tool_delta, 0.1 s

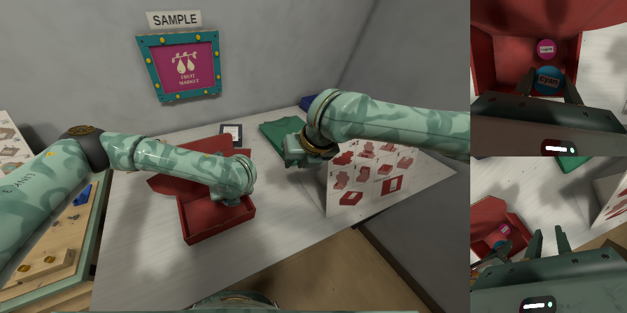R 169 342 293, 0 95 31, 100 0 1, 26. L -19 457 256, -8 95 31, 97 1 24, 51. Base. Head 0 47. Camera 1376, 0 73 68, 100 0 0

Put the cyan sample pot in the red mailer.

R500500500 L496500510500500500489 B500500500
